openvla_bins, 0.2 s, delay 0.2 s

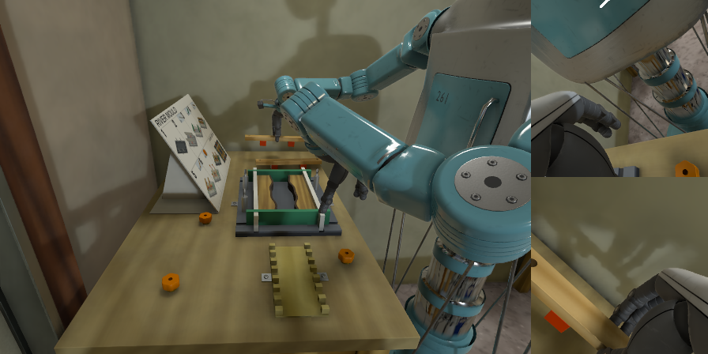R 45 -158 1137, -2 91 42, -4 -42 91, 22, tips 15 28 124, 21 64 125, 4 65 126. L 161 48 598, -1 91 41, -83 22 -51, 96, tips 15 9 124, 22 -103 125, 4 -103 126. Base. Camera 431, 2 -91 -41

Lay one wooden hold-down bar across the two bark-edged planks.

128 119 124 128 128 128 19 128 128 128 128 128 128 128 128 128 128 128 128 128 128 128 255 128 128 128 128 128 128 128 128 128 128 128 128
